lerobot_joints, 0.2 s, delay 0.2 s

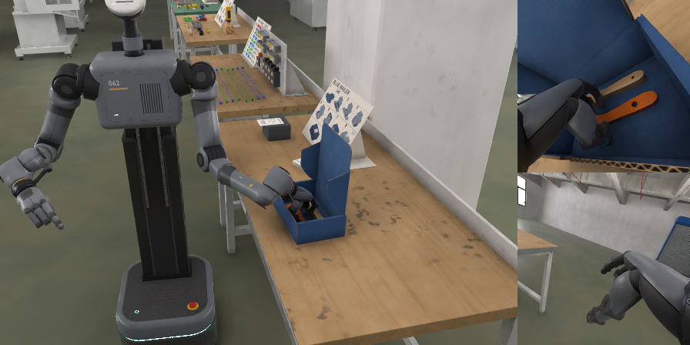R joints -13 27 3 128 58 -52 -5, 509 -223 146, 27 49 -83, 88 23 42, 52, tips 17 -1 124, 28 93 125, 6 44 75, -13 40 67. L joints 13 1 31 85 -47 -103 83, 373 526 17, -16 -3 -99, 50 -86 -6, 14, tips 17 -25 108, 26 -67 109, 6 -44 75, -13 -40 67. Torso joints 693. Base. Camera 1713 208 907, -88 11 -46, 13 99 -1
{"right_j1.pos": -13.4, "right_j2.pos": 27.2, "right_j3.pos": 2.8, "right_j4.pos": 127.8, "right_j5.pos": 58.1, "right_j6.pos": -51.6, "right_j7.pos": -4.9, "right_grip.pos": 55, "right_thumb_x.pos": 16.9, "right_thumb_y.pos": -0.6, "right_thumb_z.pos": 123.8, "right_index_x.pos": 27.8, "right_index_y.pos": 93.1, "right_index_z.pos": 125.2, "right_middle_x.pos": 5.6, "right_middle_y.pos": 43.6, "right_middle_z.pos": 74.7, "right_ring_x.pos": -13.1, "right_ring_y.pos": 40.3, "right_ring_z.pos": 66.8, "left_j1.pos": 12.9, "left_j2.pos": 0.5, "left_j3.pos": 31.3, "left_j4.pos": 84.6, "left_j5.pos": -46.8, "left_j6.pos": -103.0, "left_j7.pos": 82.9, "left_grip.pos": 14, "left_thumb_x.pos": 17.0, "left_thumb_y.pos": -25.3, "left_thumb_z.pos": 107.9, "left_index_x.pos": 25.8, "left_index_y.pos": -66.8, "left_index_z.pos": 108.8, "left_middle_x.pos": 5.6, "left_middle_y.pos": -43.9, "left_middle_z.pos": 74.7, "left_ring_x.pos": -13.1, "left_ring_y.pos": -40.2, "left_ring_z.pos": 66.7, "t1.pos": 693.1, "forward.pos": 0.0, "left.pos": 0.0, "turn_left.pos": 0.0}

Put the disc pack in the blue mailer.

{"right_j1.pos": -13.4, "right_j2.pos": 27.3, "right_j3.pos": 2.8, "right_j4.pos": 127.8, "right_j5.pos": 58.2, "right_j6.pos": -51.6, "right_j7.pos": -4.9, "right_grip.pos": 55, "right_thumb_x.pos": 17.0, "right_thumb_y.pos": -0.5, "right_thumb_z.pos": 123.8, "right_index_x.pos": 28.1, "right_index_y.pos": 93.5, "right_index_z.pos": 124.8, "right_middle_x.pos": 5.6, "right_middle_y.pos": 43.6, "right_middle_z.pos": 74.1, "right_ring_x.pos": -13.2, "right_ring_y.pos": 40.3, "right_ring_z.pos": 66.9, "left_j1.pos": 15.3, "left_j2.pos": 0.1, "left_j3.pos": 29.5, "left_j4.pos": 94.3, "left_j5.pos": -50.6, "left_j6.pos": -112.5, "left_j7.pos": 75.6, "left_grip.pos": 15, "left_thumb_x.pos": 16.9, "left_thumb_y.pos": -25.2, "left_thumb_z.pos": 107.8, "left_index_x.pos": 25.9, "left_index_y.pos": -66.7, "left_index_z.pos": 108.8, "left_middle_x.pos": 5.6, "left_middle_y.pos": -43.8, "left_middle_z.pos": 74.6, "left_ring_x.pos": -13.3, "left_ring_y.pos": -40.2, "left_ring_z.pos": 66.8, "t1.pos": 693.1, "forward.pos": 0.2, "left.pos": 0.0, "turn_left.pos": 0.0}
